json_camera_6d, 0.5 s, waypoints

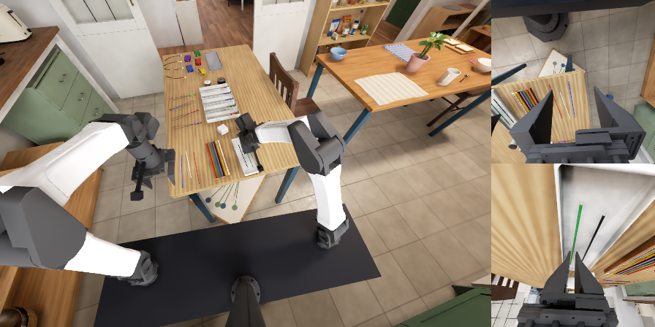R 9 -57 826, -18 2 98, -95 27 -18, 9. L -293 75 579, -3 52 86, -98 16 -12, 75. Camera 692, 0 -53 -85
{"right": {"position": [0.009, -0.057, 0.826], "rotation": [0.269, 0.963, 0.026, -0.946, 0.269, -0.178], "gripper": 0.009}, "left": {"position": [-0.293, 0.075, 0.579], "rotation": [0.197, 0.843, -0.501, -0.980, 0.156, -0.123], "gripper": 0.075}}

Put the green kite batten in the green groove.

{"right": {"position": [0.010, -0.054, 0.829], "rotation": [0.266, 0.964, 0.016, -0.948, 0.265, -0.174], "gripper": 0.000}, "left": {"position": [-0.293, 0.075, 0.579], "rotation": [0.196, 0.843, -0.501, -0.980, 0.155, -0.122], "gripper": 0.075}}
